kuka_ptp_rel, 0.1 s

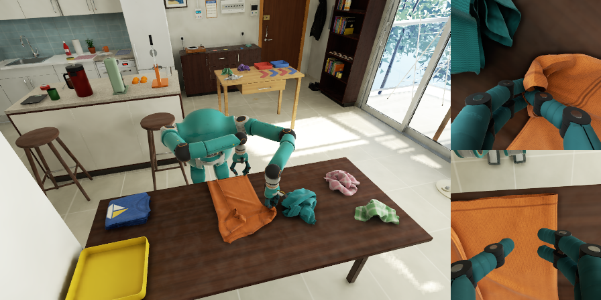R joints 135 20 -75 93 102 -91 13, 369 145 77, 1 -1 -100, 0 100 -1, 27, tips 0 -23 145, 12 22 147, -12 21 147. L joints 119 66 -81 81 -83 89 -16, 607 246 31, -1 4 -100, 53 -85 -4, 0, tips 0 7 147, 12 -5 147, -12 -4 148. Torso joints 313. Base. Camera 1355 -108 959, -81 14 -58, 20 98 -5

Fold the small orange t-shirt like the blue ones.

R: PTP_REL {A1 0.14, A2 -1.34, A3 -0.02, A4 -0.18, A5 -0.21, A6 0.25, A7 1.13}
R: GRIP(27.5)
L: PTP_REL {A1 0.00, A2 -0.04, A3 -0.01, A4 -0.05, A5 -0.01, A6 0.00, A7 -0.01}
